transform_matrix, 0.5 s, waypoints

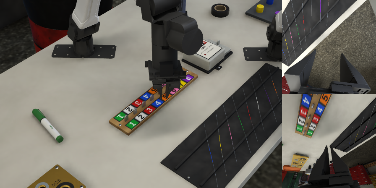R 375 -43 111, 29 3 -96, -10 100 0, 10. L 398 294 108, -6 -2 -100, 3 100 -2, 75. Camera 1153 -34 818, -74 -6 -67, -6 100 -2
right matrix: -0.951 -0.099 0.294 0.375 -0.096 0.995 0.027 -0.043 -0.295 -0.003 -0.955 0.111; gripper: 0.010
left matrix: -0.998 0.027 -0.063 0.398 0.028 0.999 -0.015 0.294 0.063 -0.017 -0.998 0.108; gripper: 0.075

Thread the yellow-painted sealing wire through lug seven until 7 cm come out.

right matrix: -0.883 -0.111 0.456 0.360 -0.097 0.994 0.054 0.105 -0.459 0.003 -0.889 0.059
